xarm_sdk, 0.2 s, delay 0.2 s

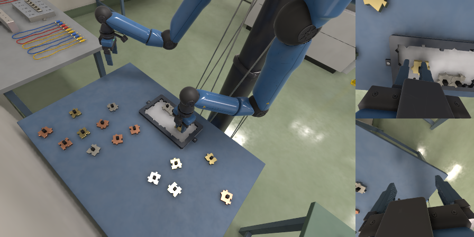R 512 -370 127, 0 0 -100, -44 -90 0, 94. L 313 142 65, 0 0 -100, 34 -94 0, 28. Base. Camera 594 519 791, -32 -48 -81, -91 40 12
right.set_servo_cartesian([512.1, -370.1, 127.2, -179.9, 0.3, -26.0])
right.set_gripper_position(850)
left.set_servo_cartesian([312.8, 142.3, 64.7, 179.9, -0.1, 20.0])
left.set_gripper_position(250)
base.move(0.0, 0.0, 0.0)

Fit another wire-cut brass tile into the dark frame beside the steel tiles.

right.set_servo_cartesian([512.4, -369.8, 127.1, -179.9, 0.3, -26.0])
left.set_servo_cartesian([358.4, 219.7, 67.6, 180.1, 0.1, 1.7])
base.move(0.1, 0.2, 0.0)
